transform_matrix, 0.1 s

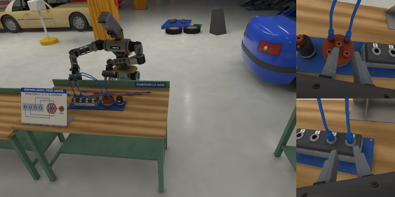R 586 -216 159, 73 40 -56, 51 -86 6, 28. L 535 91 195, 77 10 -63, 8 -100 -5, 25. Base. Camera 1846 969 1013, -78 -29 -55, -31 95 -6
right matrix: 0.458 0.512 0.727 0.586 0.331 -0.857 0.396 -0.216 0.825 0.059 -0.561 0.159; gripper: 0.028
left matrix: 0.629 0.080 0.773 0.535 0.009 -0.995 0.096 0.091 0.777 -0.053 -0.627 0.195; gripper: 0.025
base: 0.000 0.000 0.000

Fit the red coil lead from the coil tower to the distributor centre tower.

right matrix: 0.473 0.575 0.667 0.573 0.445 -0.810 0.382 -0.208 0.760 0.116 -0.639 0.156; gripper: 0.031
left matrix: 0.694 -0.015 0.720 0.519 -0.098 -0.992 0.074 0.102 0.713 -0.123 -0.690 0.192; gripper: 0.028
